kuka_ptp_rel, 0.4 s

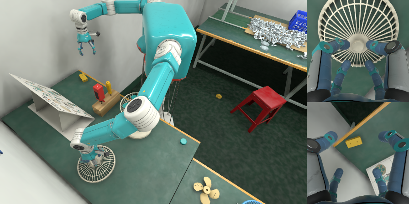R joints 76 33 -61 85 80 -98 7, 494 -105 260, 1 0 -100, 54 84 0, 89, tips 0 -51 123, 52 0 123, 0 51 123, -51 0 123. L joints 53 82 -87 80 99 -54 -56, 405 563 82, -1 0 -100, -44 90 0, 42, tips 0 28 123, 27 0 123, 0 -28 123, -28 0 123. Torso joints 549. Base. Camera 194 862 901, -12 -62 -78, -99 10 8

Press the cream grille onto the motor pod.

R: PTP_REL {A1 0.02, A2 -0.06, A3 -0.02, A4 -0.15, A5 -0.01, A6 0.01, A7 -0.09}
R: GRIP(89.8)
L: PTP_REL {A1 -1.00, A2 -1.63, A3 0.08, A4 -2.13, A5 0.12, A6 0.79, A7 -0.82}
L: GRIP(42.0)
